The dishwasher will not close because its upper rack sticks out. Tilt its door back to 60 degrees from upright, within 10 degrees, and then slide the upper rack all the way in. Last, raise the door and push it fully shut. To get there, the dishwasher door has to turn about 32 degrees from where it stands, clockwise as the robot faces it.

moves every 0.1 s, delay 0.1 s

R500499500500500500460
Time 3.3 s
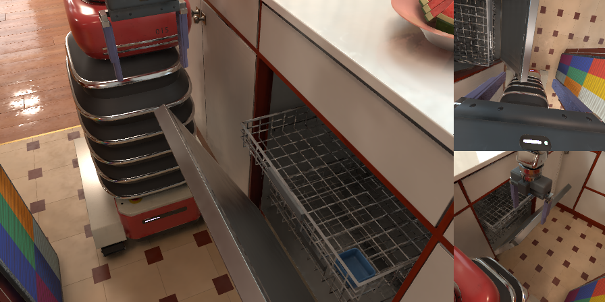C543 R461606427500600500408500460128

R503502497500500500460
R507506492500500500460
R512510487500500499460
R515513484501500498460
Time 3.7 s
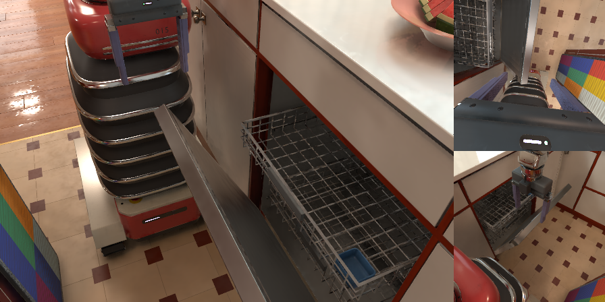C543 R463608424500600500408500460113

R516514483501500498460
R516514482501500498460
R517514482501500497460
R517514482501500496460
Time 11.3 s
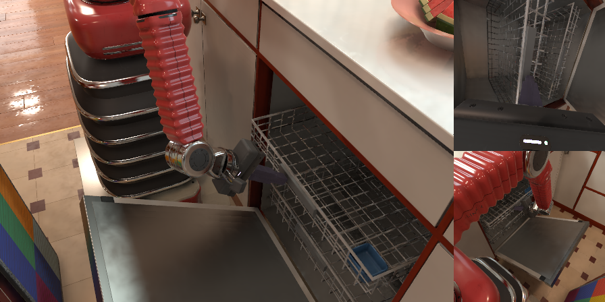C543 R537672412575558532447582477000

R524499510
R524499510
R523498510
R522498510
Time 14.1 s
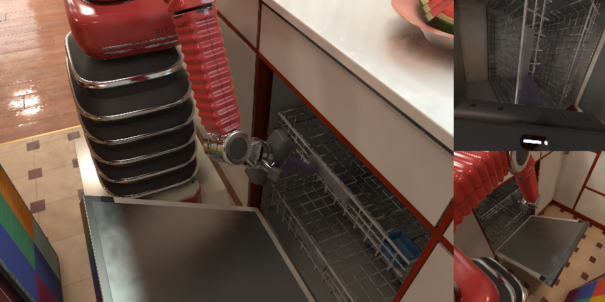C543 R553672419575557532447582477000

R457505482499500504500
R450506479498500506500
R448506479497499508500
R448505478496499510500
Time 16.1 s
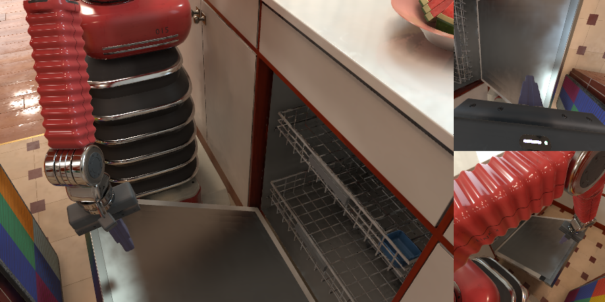C543 R442687371514599507410516460000

R451508479
R457514482
R464520485
R474527489
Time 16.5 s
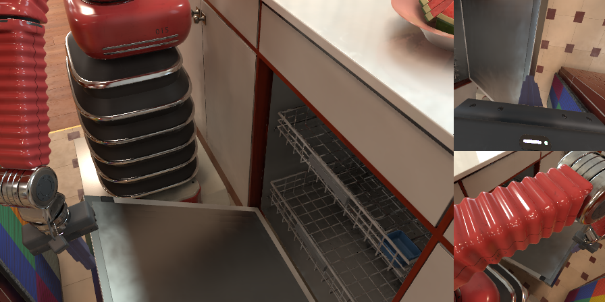C543 R423692362513599507409515460000

R483533493
R492538497
R499538500
R502532501
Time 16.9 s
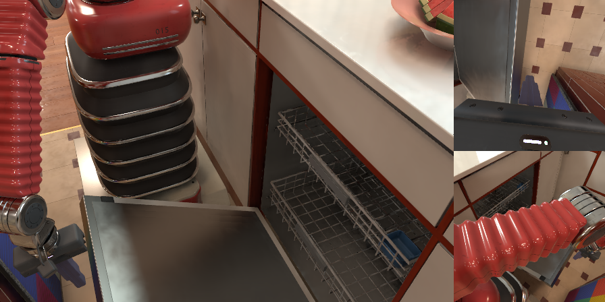C543 R416707360513599507409515460000

R502523501
R502511500
R501503500
hold
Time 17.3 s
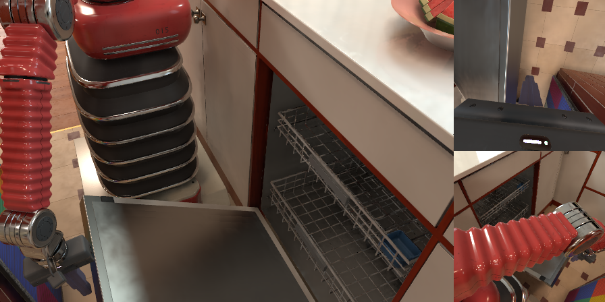C543 R417716360513599506409514460000

hold
R506497503
R513495505
R515486506500500499500
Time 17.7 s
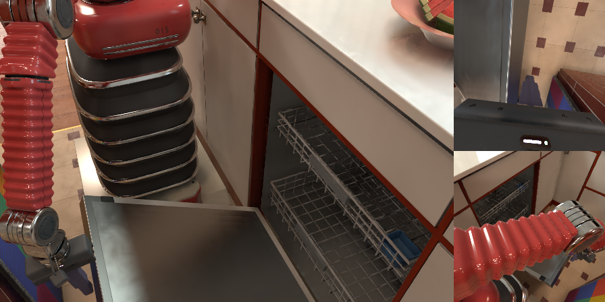C543 R419716361513599506409514460000

R515476507501500497500
R521465509502500495500
R526458511503500494500
R530454512503500494500
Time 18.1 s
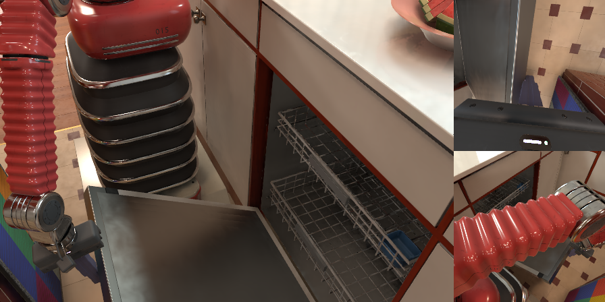C543 R426705364518598507410519461000

R532453513503500494500
R534454514503500493500
R535455514503500493500
R536456515504500493500
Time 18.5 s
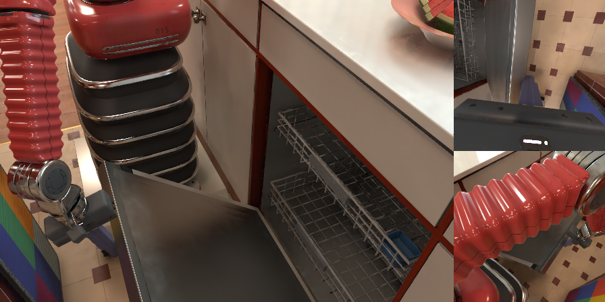C543 R440686370527596511412529462000

R537457516504500493500
R539459516503500493500
R540460517503500493500
R542462517503500493500
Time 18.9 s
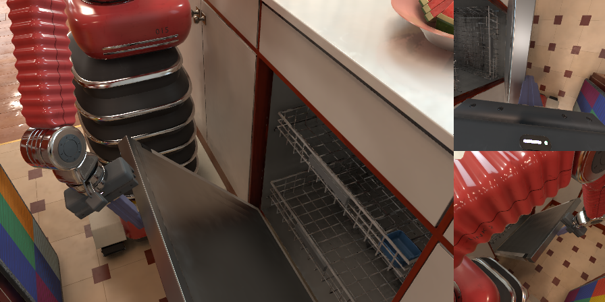C543 R456668377536592515415539463000

R542464518504499493500
R544466518504500493500
R545468519503500493500
R546470519503500493500
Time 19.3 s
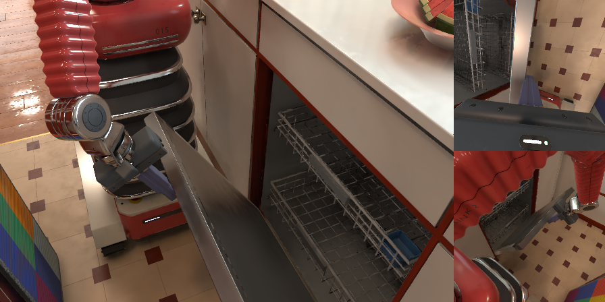C543 R475654385544587519420549465000

R547472520504500492500
R549475520504500492500
R549477521503500493500
R550479521503500493500
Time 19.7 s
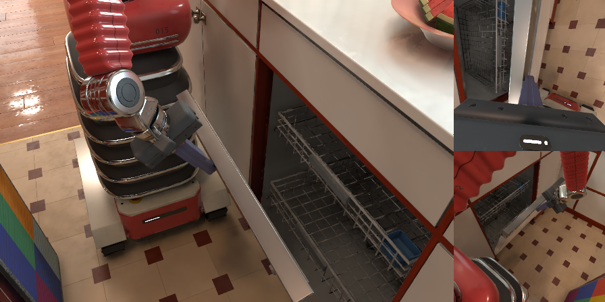C543 R495643394553581523425558468000

R550481522503500492500
R550484521503500492500
R549487521503500493500
R546489520503500494500
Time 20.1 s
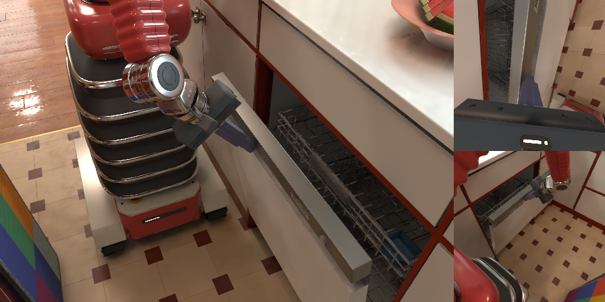C543 R517636403562574527432567470000

R542492518503499494500
R537494516502499495500
R532495514502500495500
R527496512502500496500
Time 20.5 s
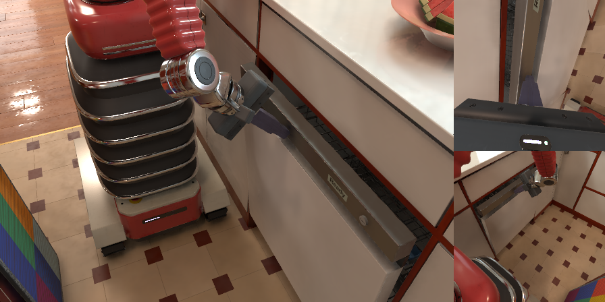C543 R534633411567568529437573472000

R523497510501500497500
R517498508501500498500
R512499506501500498500
R508499504
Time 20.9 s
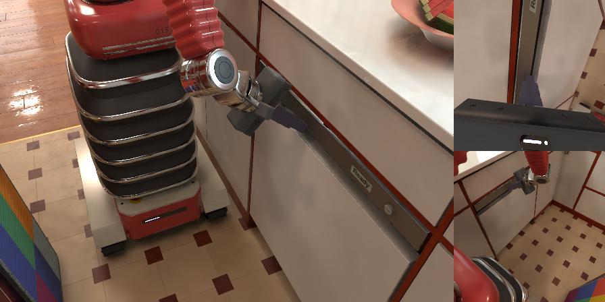C543 R543632415569565531440576474000

R506498502
R503498501
hold
hold
R497496498500500499540
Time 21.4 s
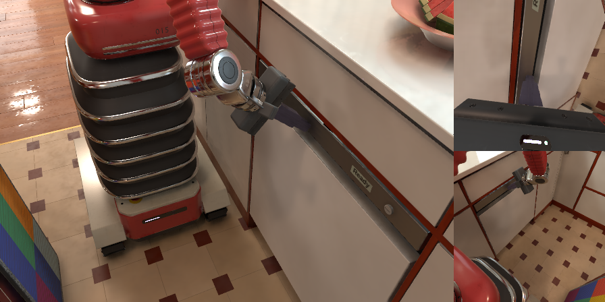C543 R544632415570565531441576474000

R490493495500500499540
R480490492500500500540
R473488489500500500540
R466486486500500500540
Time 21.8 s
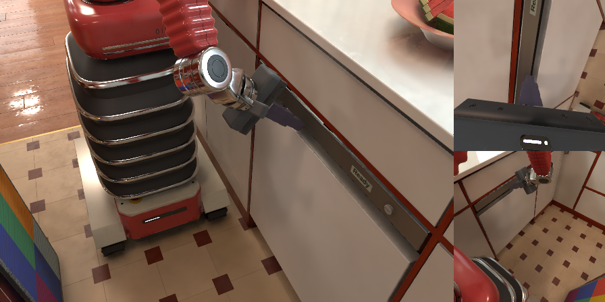C543 R539629413570564531441577474000

R463484484500500500540
R461483484500500500540
R461484485500500500540
R466485486500500500540
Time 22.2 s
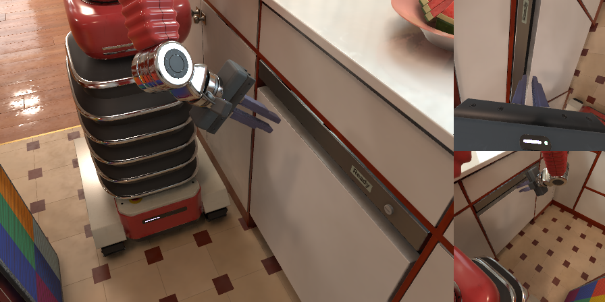C543 R523623406570564530441577474019

R472487489500499500540
R479491492500499500540
R486493494500500500540
R493496497500500500540
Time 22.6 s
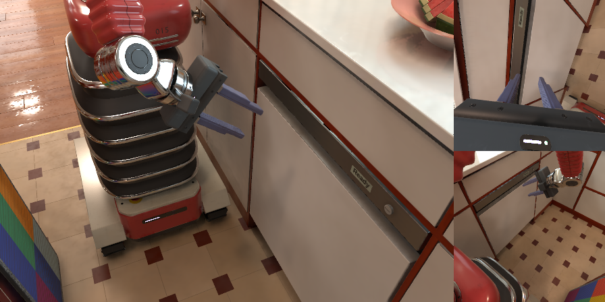C543 R512619401570564531441577474055

R498498499500500500540
R500499500500500500540
R500499501500500500540
R500499501500500500540
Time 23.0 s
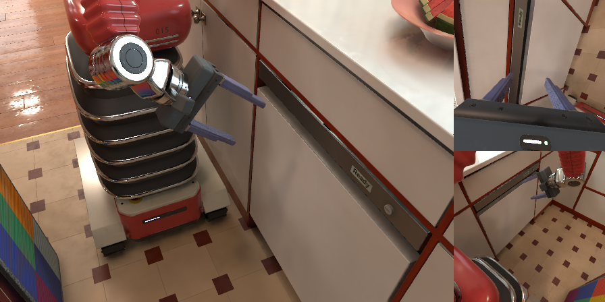C543 R511618400571564530441577474091

R500499500500500500533
hold
hold
hold
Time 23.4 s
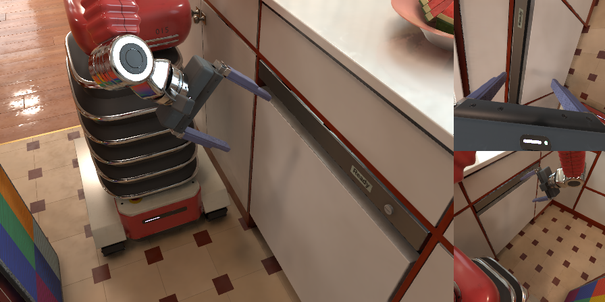C543 R511619400571564531441577474127

hold
hold
hold
hold
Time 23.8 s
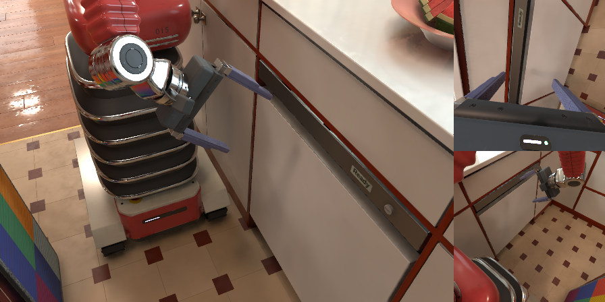C543 R511619400571564530441577474128

hold
hold
hold
hold
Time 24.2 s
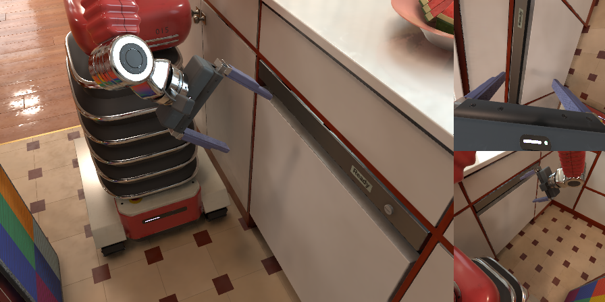C543 R511619400571564530441577474128

done
